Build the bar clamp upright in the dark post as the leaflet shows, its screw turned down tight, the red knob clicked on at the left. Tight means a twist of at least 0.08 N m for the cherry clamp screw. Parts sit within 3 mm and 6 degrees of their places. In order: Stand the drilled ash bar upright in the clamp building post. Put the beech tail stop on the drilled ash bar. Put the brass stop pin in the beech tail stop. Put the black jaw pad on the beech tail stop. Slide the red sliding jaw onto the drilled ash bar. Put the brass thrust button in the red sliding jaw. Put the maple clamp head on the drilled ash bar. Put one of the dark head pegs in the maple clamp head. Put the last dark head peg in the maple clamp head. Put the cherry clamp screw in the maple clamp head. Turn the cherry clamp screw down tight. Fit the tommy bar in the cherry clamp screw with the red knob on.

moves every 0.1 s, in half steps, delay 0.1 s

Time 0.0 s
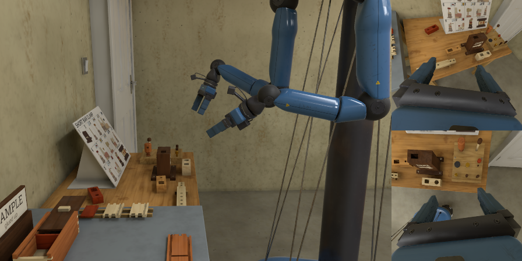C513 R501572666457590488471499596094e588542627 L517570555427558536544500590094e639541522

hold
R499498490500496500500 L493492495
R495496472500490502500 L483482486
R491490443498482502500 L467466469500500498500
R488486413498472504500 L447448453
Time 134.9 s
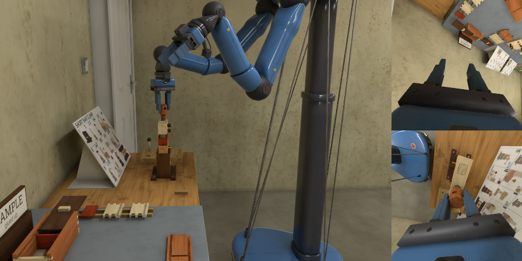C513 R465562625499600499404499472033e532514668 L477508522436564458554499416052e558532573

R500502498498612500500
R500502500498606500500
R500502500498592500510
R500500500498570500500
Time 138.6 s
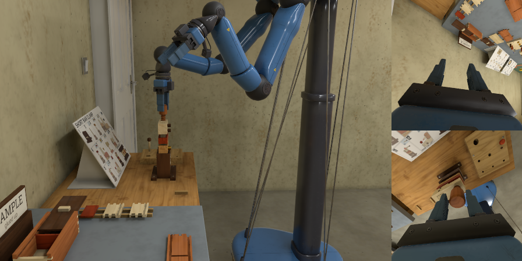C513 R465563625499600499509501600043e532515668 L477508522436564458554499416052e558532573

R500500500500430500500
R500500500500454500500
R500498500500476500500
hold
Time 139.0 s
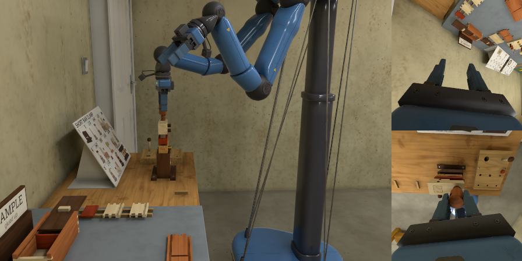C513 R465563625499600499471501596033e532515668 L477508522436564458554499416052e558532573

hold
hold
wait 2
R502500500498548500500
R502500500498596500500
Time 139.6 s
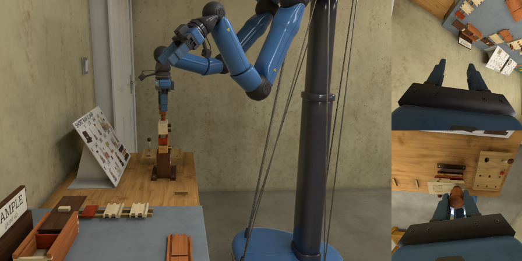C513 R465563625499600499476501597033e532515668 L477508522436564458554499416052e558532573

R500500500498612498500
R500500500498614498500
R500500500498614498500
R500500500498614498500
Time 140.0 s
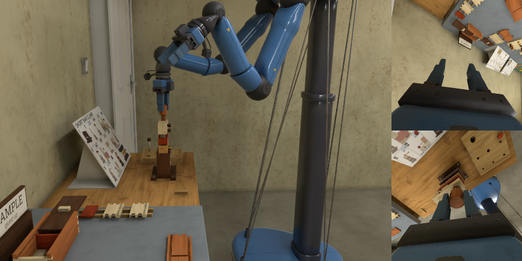C513 R465563625499600499557502582033e532515668 L477508522436564458554499416052e558532573

R500500498498614498500
R500500498498614498500
R500500500498614500500
R500500500498614500500
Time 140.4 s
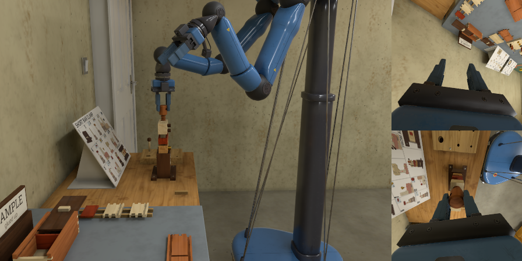C513 R465563625499600499598501520033e532515668 L477508522436564458554499416052e558532573

R502500500498614498500
R500500500498614498500
R500500498498614498500
R500500498498614498500
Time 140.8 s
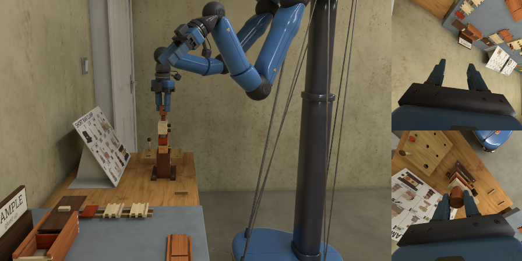C513 R465564625499600499571500429033e532515668 L477508522436564458554499416052e558532573

R502500500498614500500
R502500500498614500500
R500500500498614500500
R500500498498612498500
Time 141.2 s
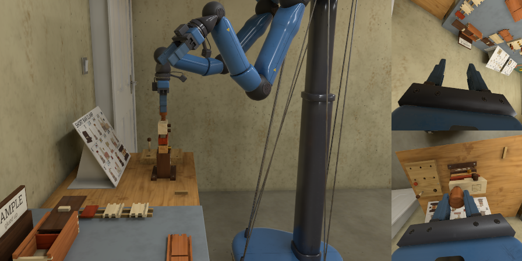C513 R465564625499600500491500400033e532515668 L477508522436564458554499416052e558532573

R500500498496614498500
R500500500498614500500
R500500500498614500500
R500500500498614500500
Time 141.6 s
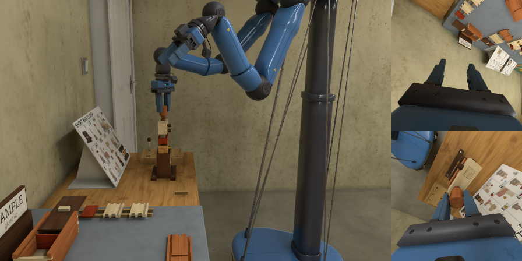C513 R465564625499600499418499442033e532515668 L477508522436564458554499416052e558532573

R500500500498614500500
R500502500498614500500
R500500500498604500500
R500500500498592500510
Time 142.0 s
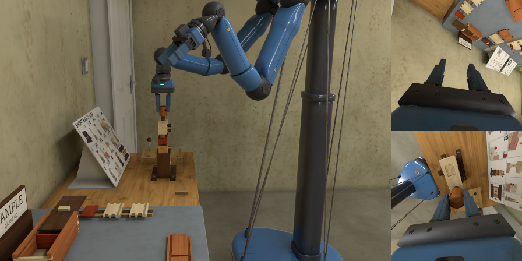C513 R465564625499600499403499524033e532515668 L477508522436564458554499416052e558532573

R500500500500570500500
R500500500500548500500
R500500500500524500500
hold
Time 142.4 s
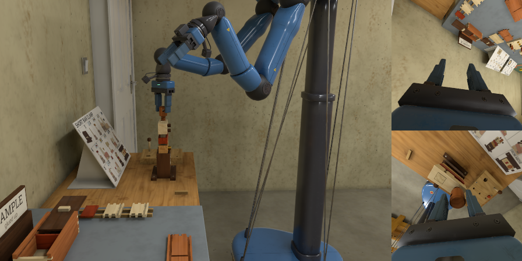C513 R465565625499600499425500566043e533515668 L477508522436564458554499416052e558532573

hold
hold
hold
R500500500500452500500
R500500500500404500500
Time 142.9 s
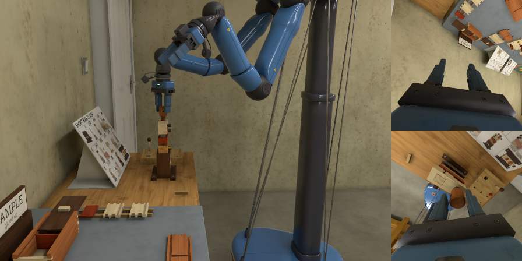C513 R465565625499600499416500555043e532515668 L477508522436564458554499416052e558532573

R500498500500388502500
R500498500500386502500
R502500500502386502500
R500500500502386502500
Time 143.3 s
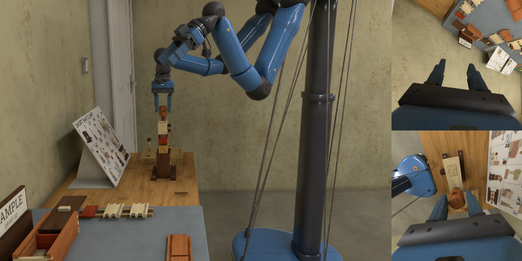C513 R465565625499600499404498472043e532515668 L477508522436564458554499416052e558532573

R500500500502386502500
R500498500502386500500
R502500500502386500500
R502500500500386502500
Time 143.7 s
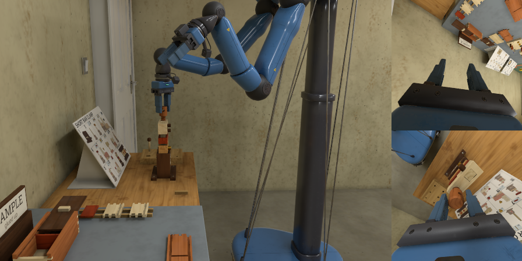C513 R465565625499600499460499408043e532515668 L477508522436564458554499416052e558532573

R500500502500386502500
R500498502502386502500
R500498500502386502500
R500500500502386500500
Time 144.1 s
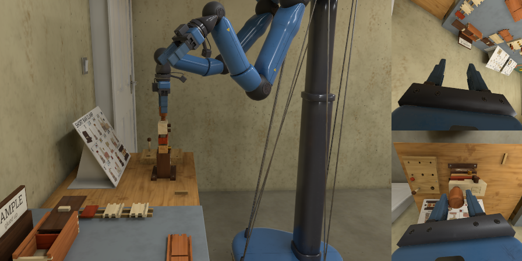C513 R465565625499600499545500411043e532515668 L477508522436564458554499416052e558532573

R500500500502388500500
R500498500500386502500
R502498500500386502500
R502500500502386502500
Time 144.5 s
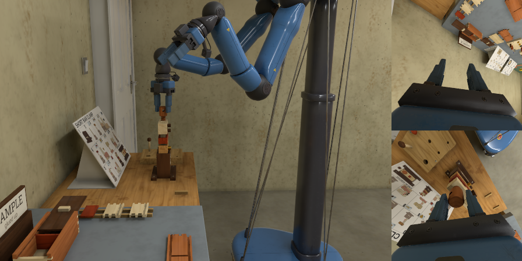C513 R465564625499600499597501477043e532515668 L477508522436564458554499416052e558532573

R500500500502386502500
R500500500500386502500
R500500500500386502500
R500500502502386502500
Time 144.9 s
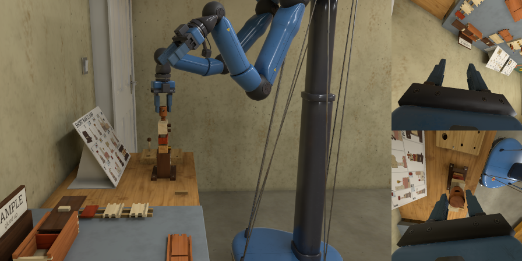C513 R465565625499600498580502560043e533515668 L477508522436564458554499416052e558532573

R500498502502386502500
R502498500502388502500
R502500500500396502500
R500500500500408500477
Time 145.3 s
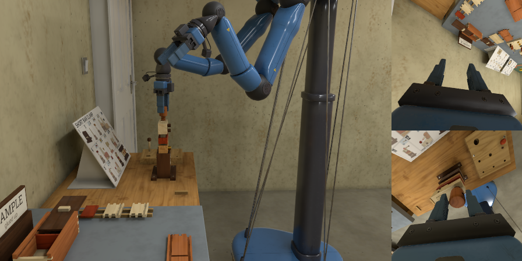C513 R465565625499600499509501600043e533515668 L477508522436564458554499416052e558532573

R500498500502430500500
R500498500500454502500
R500500500500476500500
hold
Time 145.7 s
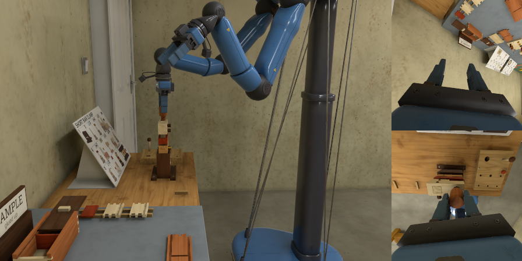C513 R465564625499600499471501596033e532515668 L477508522436564458554499416052e558532573

R500500500500500500500
hold
hold
hold
R502502500500548500500
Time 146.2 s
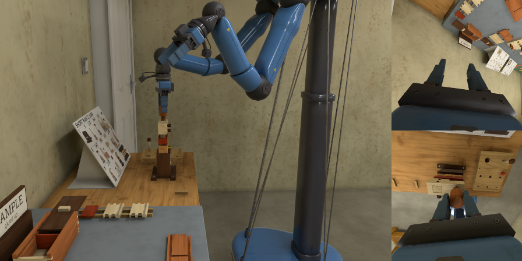C513 R465564625499600499471501596033e532515668 L477508522436564458554499416052e558532573

R502502500500596498500
R500502500498612498500
R500502500498614498500
R500502500498614498500
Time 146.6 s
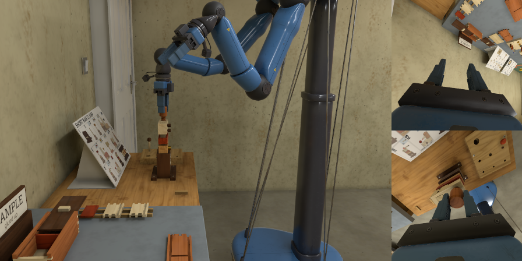C513 R465565625499600499538501592033e532515668 L477508522436564458554499416052e558532573

R500500498498614498500
R500500498498614500500
R500500498498614500500
R500500498498614498500
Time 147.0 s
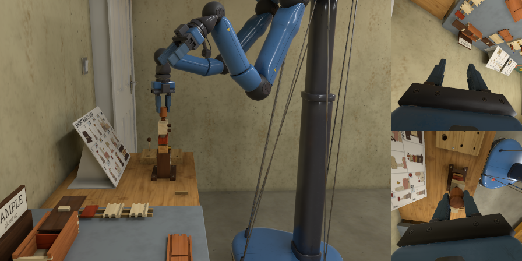C513 R465565625499600500595501530033e532515668 L477508522436564458554499416052e558532573

R500500498498614498500
R500502500498614500500
R500502500498614500500
R500502500496614500500
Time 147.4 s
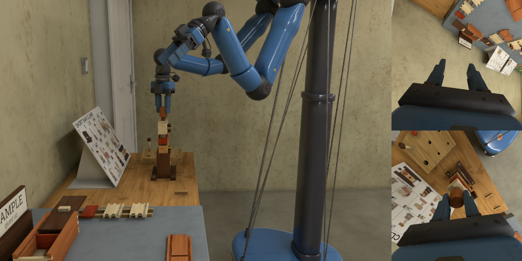C513 R465565625499600500578500437033e532515668 L477508522436564458554499416052e558532573

R500502498498614500500
R500502498498614498500
R500502498498614498500
R500502498498614500500
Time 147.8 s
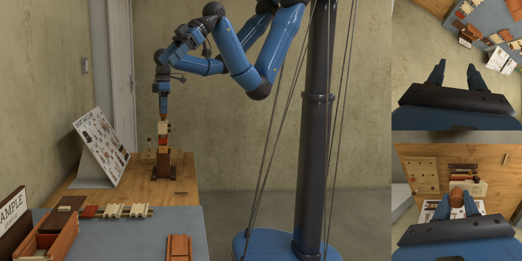C513 R465566625499600499502499400033e532515668 L477508522436564458554499416052e558532573

R500502498498614500500
R500502500496614500500
R500502500496614500500
R500502498498614498500
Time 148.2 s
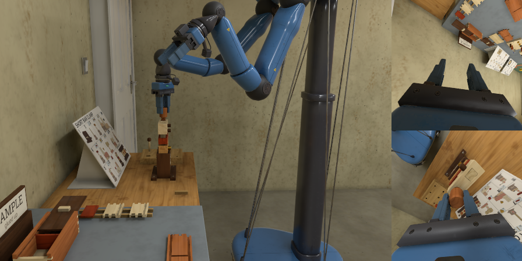C513 R465566625499600499425498434033e533515668 L477508522436564458554499416052e558532573

R500502498498614498500
R500502498498612500500
R500502498498612500500
R500502498498604500500
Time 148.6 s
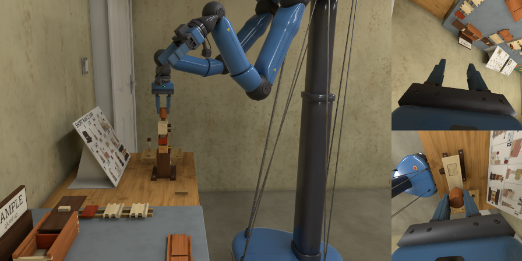C513 R465566625499600499401499515033e532515668 L477508522436564458554499416052e558532573

R500502498498592500510
R500502498498570500500
R500500498500548500500
R500500498500524500500
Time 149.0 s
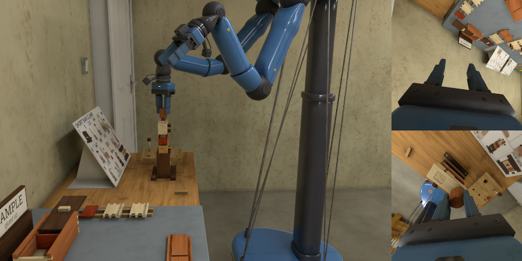C513 R465566625499600499424500564041e533515668 L477508522436564458554499416052e558532573

R498500500
hold
hold
hold
hold
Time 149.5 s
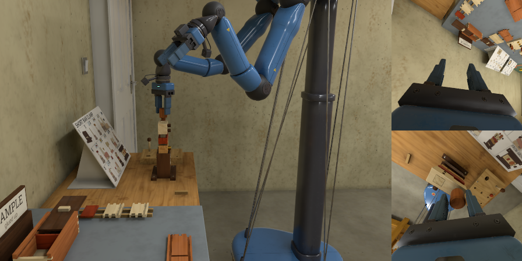C513 R465566625499600499425500567043e533515668 L477508522436564458554499416052e558532573

hold
hold
R502500500500452500500
R502500500500404500500
R500500500500388502500
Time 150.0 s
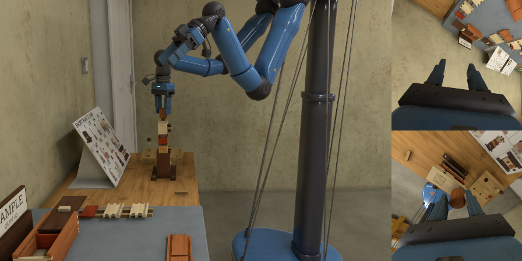C513 R465566625499600499411500546043e533515668 L477508522436564458554499416052e558532573

R500498500500386502500
R500498500502386502500
R500498500502388502500
R500500500502386502500
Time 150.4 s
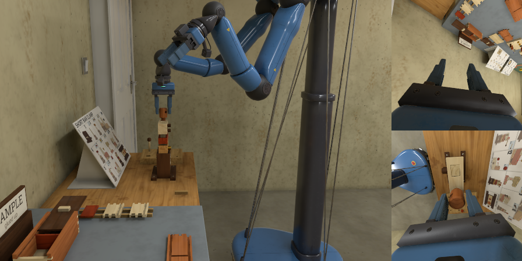C513 R465566625499600499408498462043e533515668 L477508522436564458554499416052e558532573

R500500500500386502500
R502500500500386500500
R500500502502386502500
R500498502502386502500
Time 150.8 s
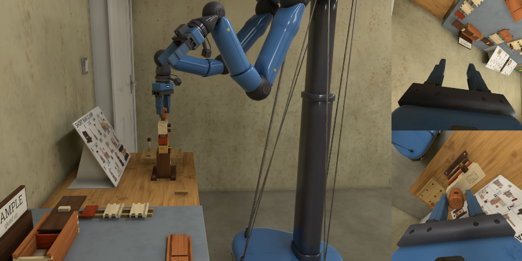C513 R465566625499600498470498405043e533515668 L477508522436564458554499416052e558532573

R502500500502386502500
R500500500502386502500
R500500500502388500500
R500498500500386500500
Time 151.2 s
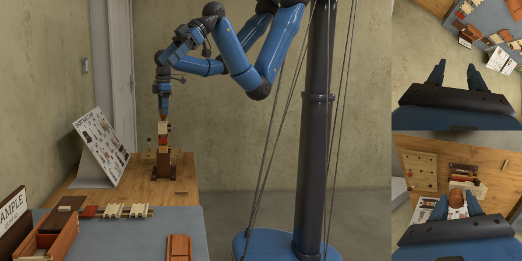C513 R465567625499600499554500416043e532515668 L477508522436564458554499416052e558532573

R500498500500386502500
R500500500502386502500
R502500500502386502500
R502500500500386502500
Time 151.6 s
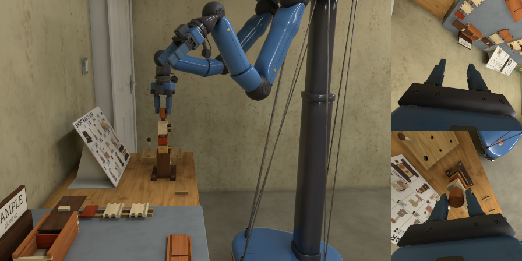C513 R465566625499600499599501487043e532515668 L477508522436564458554499416052e558532573

R502500500500386502500
R500498500502388502500
R500498500502386502500
R500498500500386502500
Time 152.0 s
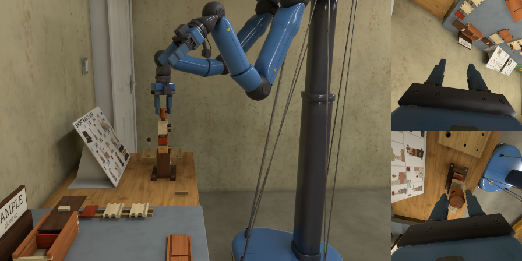C513 R465566625499600499574501567043e533515668 L477508522436564458554499416052e558532573

R500500500500388502500
R500500502502396502500
R500500502502408502477
R500498500500430500500
